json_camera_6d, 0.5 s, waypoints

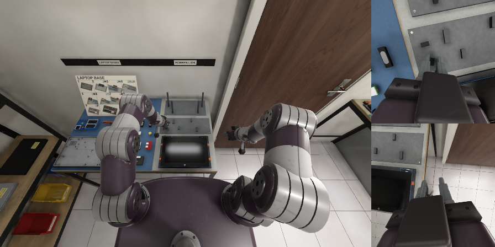R 259 62 820, -14 6 99, 97 -21 15, 30. L -142 15 982, 16 20 97, 93 31 -22, 19. Base. Head 0 55. Camera 847, 0 -57 -82
{"right": {"position": [0.259, 0.062, 0.820], "rotation": [-0.219, -0.975, 0.029, 0.965, -0.213, 0.150], "gripper": 0.030}, "left": {"position": [-0.142, 0.015, 0.982], "rotation": [0.340, -0.930, 0.141, 0.927, 0.307, -0.216], "gripper": 0.019}, "base": [0.000, 0.000, 0.000], "head": [-0.001, 0.959]}

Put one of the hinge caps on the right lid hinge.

{"right": {"position": [0.260, 0.062, 0.820], "rotation": [-0.219, -0.975, 0.043, 0.965, -0.210, 0.153], "gripper": 0.030}, "left": {"position": [-0.141, 0.020, 0.993], "rotation": [0.343, -0.929, 0.137, 0.926, 0.311, -0.215], "gripper": 0.009}, "base": [0.001, 0.000, 0.000], "head": [-0.001, 0.959]}
